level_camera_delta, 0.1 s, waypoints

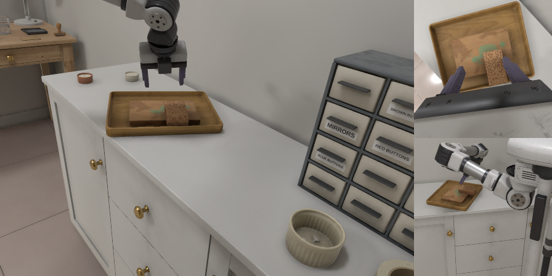R -91 295 812, -2 87 50, 98 -8 18, 82. Camera 427, 4 49 87, 100 -9 0

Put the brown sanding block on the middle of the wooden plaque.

R506507497500499500505
